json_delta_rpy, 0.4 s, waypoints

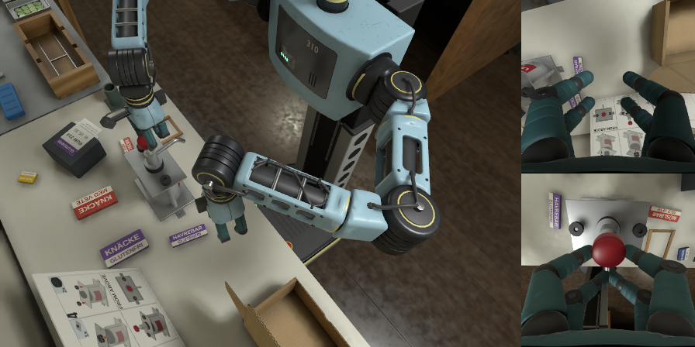R 485 -83 1104, 1 -1 -100, 5 -100 1, 29, tips 19 -22 130, 19 23 130, -19 5 130, -19 -4 131. L 468 201 1121, 0 0 -100, 19 98 0, 33, tips 18 24 131, 19 -25 131, -19 -25 131, -19 25 131. Base. Camera 611 480 1839, -32 -39 -86, -81 59 3

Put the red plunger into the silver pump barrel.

{"right": {"position": {"x": -0.4, "y": -0.4, "z": -10.3}, "rotation": {"roll": 0.0, "pitch": 0.6, "yaw": 0.0}, "grip": 0.13, "thumb": {"thumb_x": 0.0, "thumb_y": 29.9, "thumb_z": -14.9}, "index": {"index_x": 0.0, "index_y": -45.9, "index_z": -29.8}, "middle": {"middle_x": 0.0, "middle_y": -39.6, "middle_z": -35.8}, "ring": {"ring_x": 0.0, "ring_y": 40.6, "ring_z": -37.8}}, "left": {"position": {"x": 0.9, "y": -0.2, "z": -0.2}, "thumb": {"thumb_x": 0.6, "thumb_y": 0.5, "thumb_z": 0.2}, "index": {"index_x": 0.0, "index_y": -0.2, "index_z": 0.3}, "middle": {"middle_x": 0.0, "middle_y": -0.4, "middle_z": 0.0}, "ring": {"ring_x": 0.0, "ring_y": -0.2, "ring_z": 0.0}}}
